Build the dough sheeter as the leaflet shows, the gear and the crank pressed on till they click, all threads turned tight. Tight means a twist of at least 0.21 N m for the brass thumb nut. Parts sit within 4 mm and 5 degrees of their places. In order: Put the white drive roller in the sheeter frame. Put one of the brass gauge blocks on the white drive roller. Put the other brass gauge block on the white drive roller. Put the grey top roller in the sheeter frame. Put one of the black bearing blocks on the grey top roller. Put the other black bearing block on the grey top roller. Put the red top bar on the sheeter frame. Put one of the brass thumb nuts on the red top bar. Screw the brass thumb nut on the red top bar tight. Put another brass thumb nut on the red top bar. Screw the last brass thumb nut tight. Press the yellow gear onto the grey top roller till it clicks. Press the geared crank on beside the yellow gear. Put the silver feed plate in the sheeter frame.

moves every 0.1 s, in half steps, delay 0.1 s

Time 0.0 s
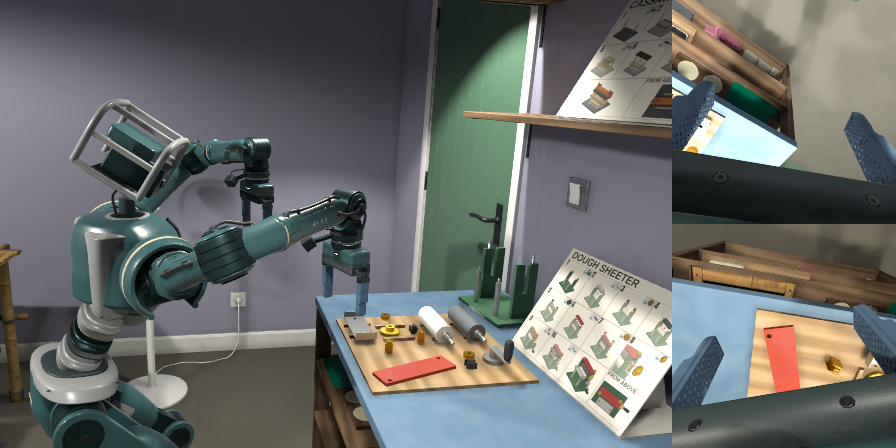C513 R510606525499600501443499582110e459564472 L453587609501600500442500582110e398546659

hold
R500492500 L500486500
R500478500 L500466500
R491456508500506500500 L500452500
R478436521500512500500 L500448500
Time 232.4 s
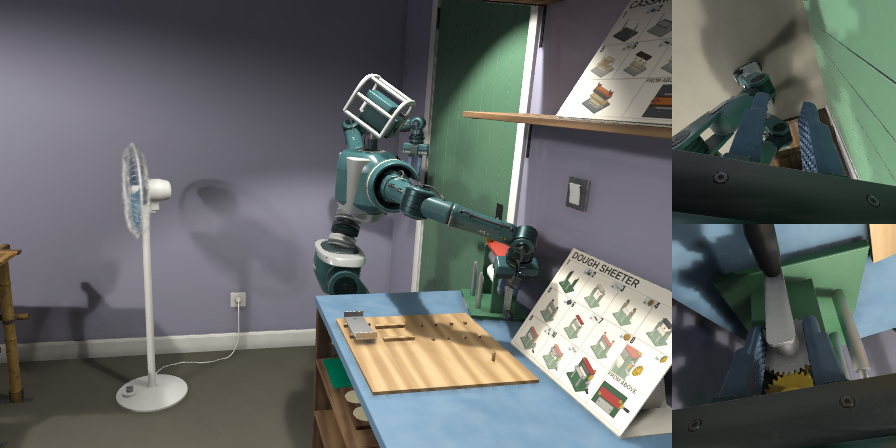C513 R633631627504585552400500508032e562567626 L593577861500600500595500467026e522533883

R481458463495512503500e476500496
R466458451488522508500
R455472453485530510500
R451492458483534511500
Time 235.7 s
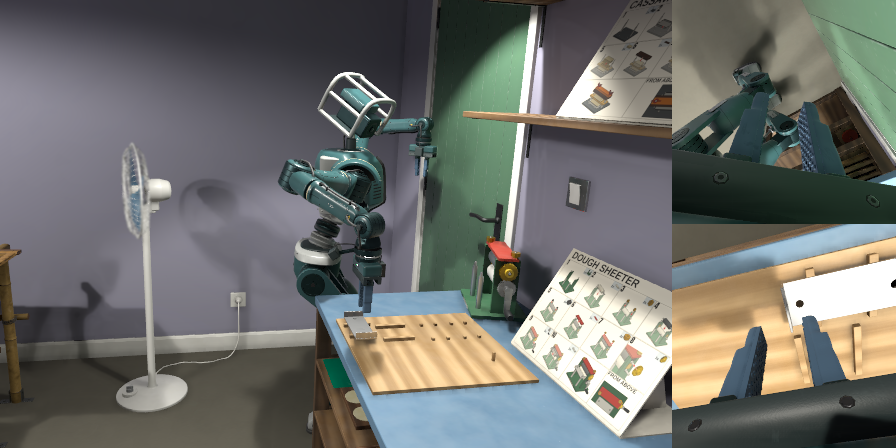C513 R524629578500600500480500598032e475554632 L597577836500600500583500444026e535533876

hold
hold
hold
hold
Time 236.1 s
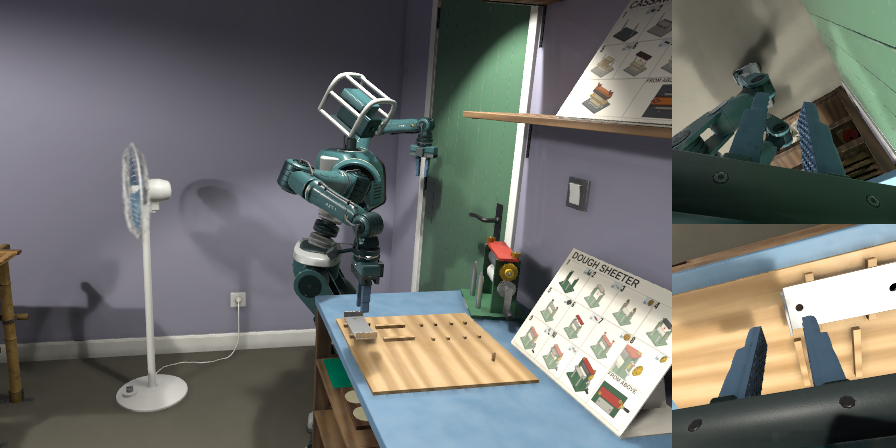C513 R525629579500600500480500598032e476554631 L598577837500600500583500444026e535533876

hold
R498512501500500500490
R497524499501500497500
R499530498
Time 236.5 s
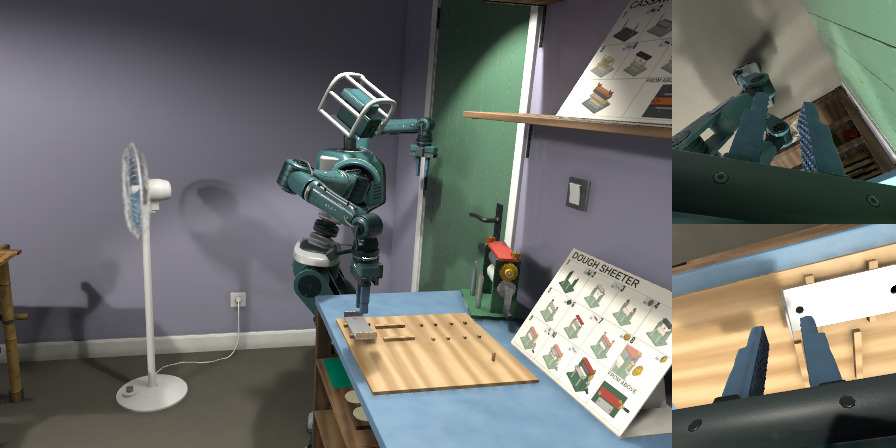C513 R525631579500600500480500598022e476554631 L598577837500600500583500444026e535533876

R500528500
R501518502
hold
R500500500
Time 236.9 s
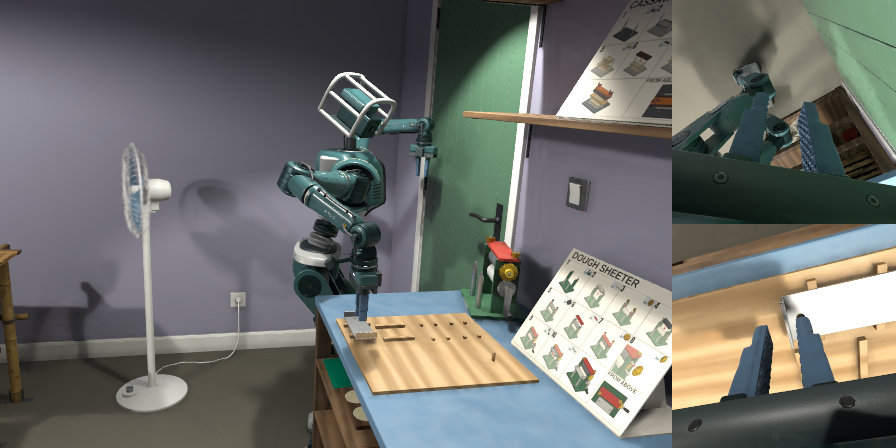C513 R525635579501600500480500598022e476555631 L598577837500600500583500444026e535533876

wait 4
R502500499
hold
hold
hold
R501510502
R501520502499500503500
R500536500
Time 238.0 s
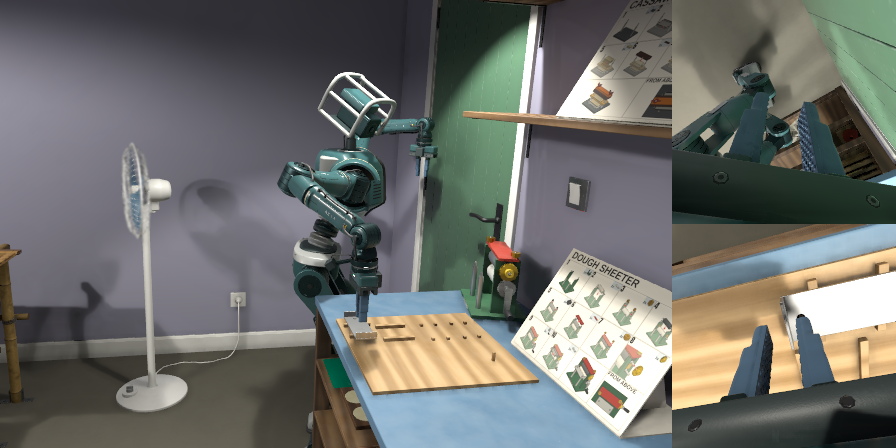C513 R525637579500600500480500598022e477556630 L598577837500600500583500444026e535533876

R500548500499500503500
R499548498499500503500
R500540500
R497526499
